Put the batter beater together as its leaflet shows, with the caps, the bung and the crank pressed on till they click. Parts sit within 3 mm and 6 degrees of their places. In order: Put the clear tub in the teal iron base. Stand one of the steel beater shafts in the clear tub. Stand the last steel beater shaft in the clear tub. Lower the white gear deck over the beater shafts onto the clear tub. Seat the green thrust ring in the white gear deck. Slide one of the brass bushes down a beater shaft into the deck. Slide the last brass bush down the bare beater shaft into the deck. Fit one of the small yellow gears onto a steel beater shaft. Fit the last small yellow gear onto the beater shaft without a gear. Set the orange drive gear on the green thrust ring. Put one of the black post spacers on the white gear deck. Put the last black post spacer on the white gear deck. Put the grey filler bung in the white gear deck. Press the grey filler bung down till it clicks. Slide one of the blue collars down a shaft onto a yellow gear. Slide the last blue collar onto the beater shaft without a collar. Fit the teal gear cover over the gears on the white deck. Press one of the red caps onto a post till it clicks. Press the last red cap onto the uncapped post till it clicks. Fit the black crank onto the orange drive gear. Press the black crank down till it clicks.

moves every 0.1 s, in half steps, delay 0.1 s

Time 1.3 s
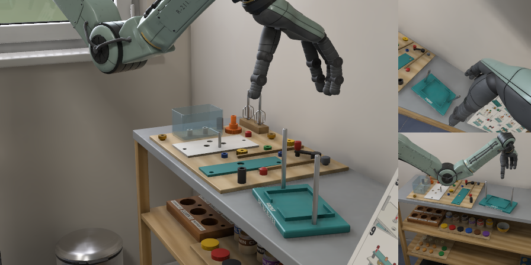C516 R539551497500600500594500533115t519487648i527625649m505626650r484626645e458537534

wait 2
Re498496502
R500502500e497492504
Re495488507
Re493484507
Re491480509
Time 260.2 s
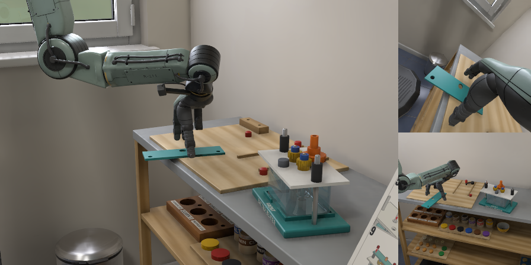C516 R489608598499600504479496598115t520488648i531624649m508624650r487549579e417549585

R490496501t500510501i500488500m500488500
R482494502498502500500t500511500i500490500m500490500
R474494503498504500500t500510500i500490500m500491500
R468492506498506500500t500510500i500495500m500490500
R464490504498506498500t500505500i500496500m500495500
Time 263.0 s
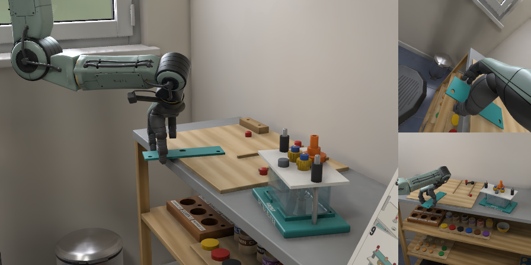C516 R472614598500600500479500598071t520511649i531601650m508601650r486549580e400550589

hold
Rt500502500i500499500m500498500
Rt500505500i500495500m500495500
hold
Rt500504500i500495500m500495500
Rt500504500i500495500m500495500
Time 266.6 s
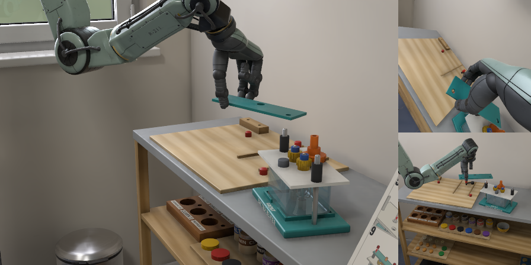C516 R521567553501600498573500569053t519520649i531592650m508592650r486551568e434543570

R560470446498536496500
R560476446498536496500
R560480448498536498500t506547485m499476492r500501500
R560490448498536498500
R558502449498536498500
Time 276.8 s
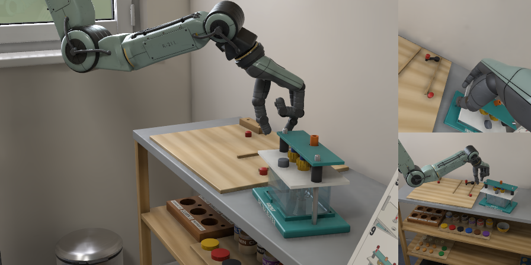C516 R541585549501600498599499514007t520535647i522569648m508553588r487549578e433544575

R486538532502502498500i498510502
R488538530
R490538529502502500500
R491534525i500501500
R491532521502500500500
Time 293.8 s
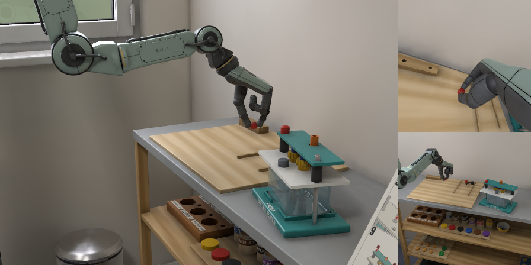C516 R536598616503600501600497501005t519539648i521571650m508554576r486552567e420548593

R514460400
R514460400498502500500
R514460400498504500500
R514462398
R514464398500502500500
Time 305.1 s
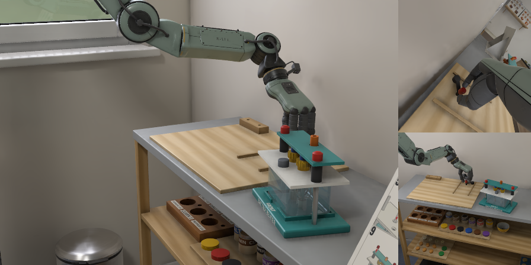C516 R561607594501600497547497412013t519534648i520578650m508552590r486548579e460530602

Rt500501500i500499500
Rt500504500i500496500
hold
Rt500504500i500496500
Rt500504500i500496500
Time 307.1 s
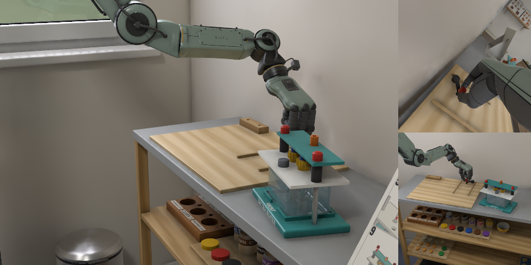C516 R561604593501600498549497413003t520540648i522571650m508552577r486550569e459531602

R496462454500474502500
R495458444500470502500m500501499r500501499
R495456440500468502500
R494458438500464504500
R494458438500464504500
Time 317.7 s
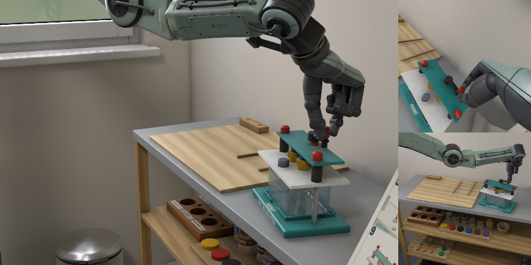C516 R558572502504600503582495557005t519538649i521572649m509553580r486550571e468514533

R500500500t501499500i500502500
Rt501499500
Rt501498500i500502500
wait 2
Rt500499500i499502500m500500503r500499503
R500496500i499503500m500499506r500499506
R500490502t500499500i499503501m499500506r500499506
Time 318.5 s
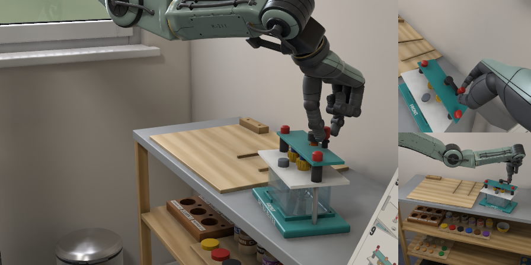C516 R558572502504600503582495557009t520536649i521575649m509553581r486550572e468514533

R500482504m499500506r500499505
R497472508498500502500m500500503r500499503
R494472519497500504500m500500503
R490484533495500509500r500500501
R487502542493500511500t500502500i501496500
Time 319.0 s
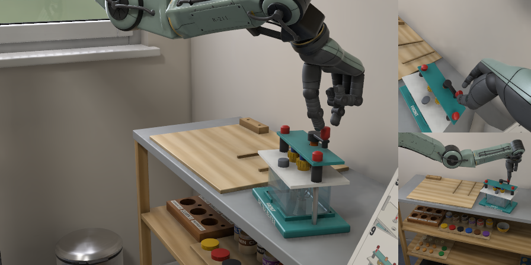C516 R557566504502600501582498557011t520535649i520578650m508552589r486548579e467519536

R487516544491500511500t500505500i501494500
R489526538493500511500i501494500
R495524523t500504500i501494500
R497518508t500504500i501494500
R498514502i500494500
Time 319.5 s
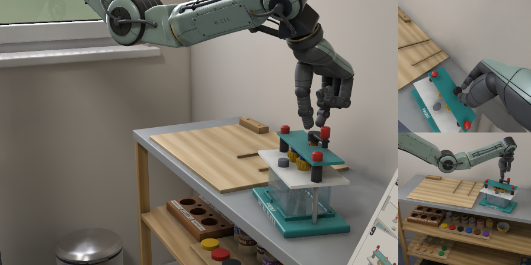C516 R554571513494600496582508557002t520540649i522570651m508552589r486548579e466525543

R500512500t499504500i500494500
R500512500t499504500i500495500
R500518500t500504500
R498524498498500502500t500504500
R496528499t500505500
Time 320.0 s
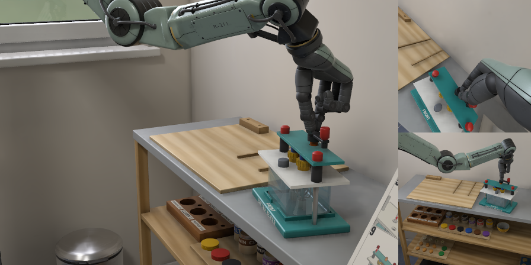C516 R555572514495600496582507557000t519545649i522562650m508552589r486548579e466525543

R496534498t500502500i500499500
R496536497t501504498i501496499m500500498r500500498
Rt501505498m500500496r500500497
R494528497i500498500r500500497
R494512497m500500497r500501498
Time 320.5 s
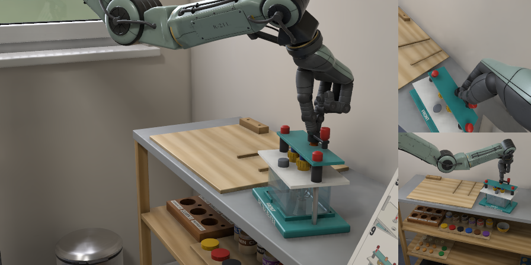C516 R555573514495600496582507557000t519546649i523560650m508552587r486548577e466525543

R494498497
R496490499
R500486500m500500499r500500499
R500488500
Rm500500499r500500499
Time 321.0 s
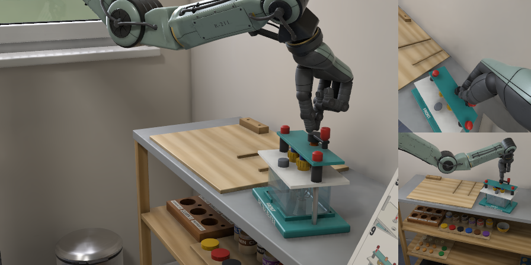C516 R554571513493600495582508557000t519546649i523561650m508552584r486549575e466525543

Rr500500499
hold
Rt500504498
Ri501499499
hold
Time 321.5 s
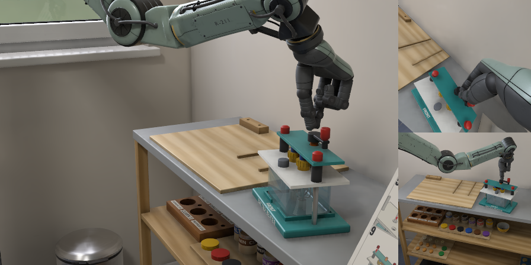C516 R554571513493600495582508557000t519546648i523561650m508552583r486549574e466525543

R500496502t500503499i500501500
R500488500t500492501i498514503m500500502r500500502
R498480500502502500500t500477501i497530503m500500505r500499504
R494472497502506498500t500471500i497535502m500500506r500499505
R485470494503512496500i497529498
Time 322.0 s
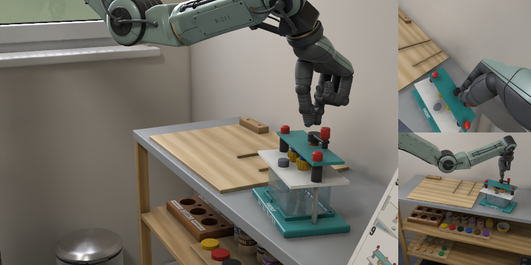C516 R554567513494600496582508556016t519531650i521578653m508552587r486548577e466525543

R479472491505522491500t500490499i499513497r500500502
R472476487505528489500i500503498
R468478486505532489500
R466480486506534487500i500499500
R466482486506534487500t501501500
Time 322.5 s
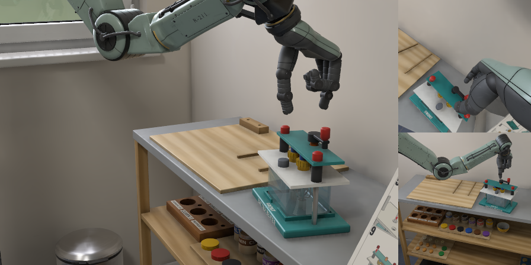C516 R547560510503600500594498535040t519515648i520597650m508552590r486548580e455536545

R466484486504534487500
R466484486502534486500i500499500
R468486488500534486500
R468488488501534488500
R468488488501530488500
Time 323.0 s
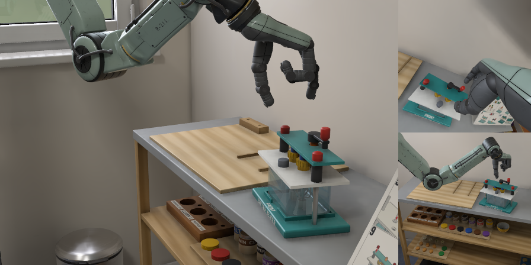C516 R539555506516599500599484502039t520516648i520596650m508552590r486548580e442547551

R475490491499526490500
R481494494499520492500
R487496496499512494500
R494498497500506498500
R498500498500504500500
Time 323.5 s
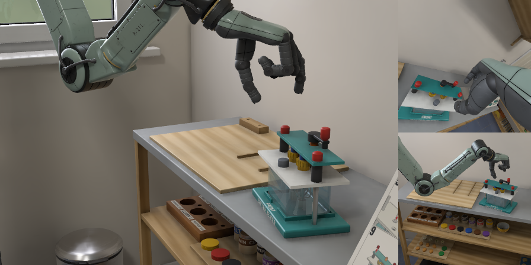C516 R533553504524597496595475484039t520516648i520596650m508552590r486548580e436551556

hold
hold
hold
hold
hold
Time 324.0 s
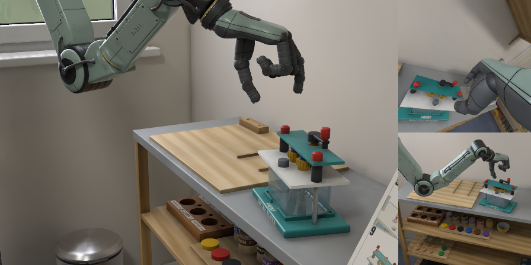C516 R533553504524597496595475482039t520516648i520596650m508552590r486548580e436551556

hold
hold
hold
hold
hold
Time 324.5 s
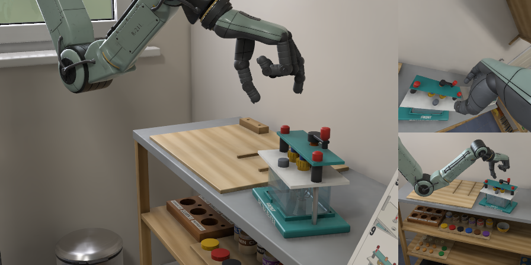C516 R533553504524597496595475482039t520516648i520596650m508552590r486548580e436551556

done
